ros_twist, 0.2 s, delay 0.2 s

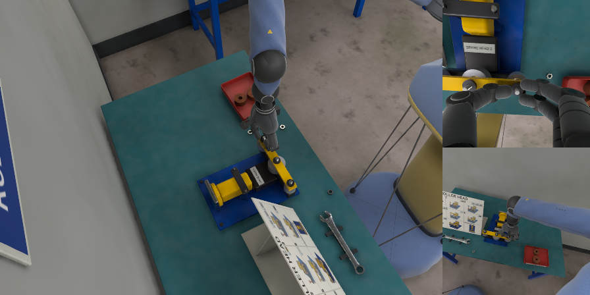R 627 -242 111, 0 0 -100, 6 -100 0, 12, tips 0 -19 159, 15 16 159, -15 16 160. Base. Camera 909 352 1182, -11 -50 -86, -93 35 -8

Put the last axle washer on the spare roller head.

twist: {linear: {x: -0.002, y: 0.000, z: 0.001}, angular: {x: 0.00, y: 0.00, z: 0.00}}
gripper: {position: 0.000}
thumb: {thumb_x: 0.000, thumb_y: -0.007, thumb_z: 0.001}
index: {index_x: 0.000, index_y: 0.006, index_z: 0.006}
middle: {middle_x: 0.000, middle_y: 0.000, middle_z: 0.000}
cmd_vel: {linear: {x: 0.000, y: 0.000}, angular: {z: 0.00}}
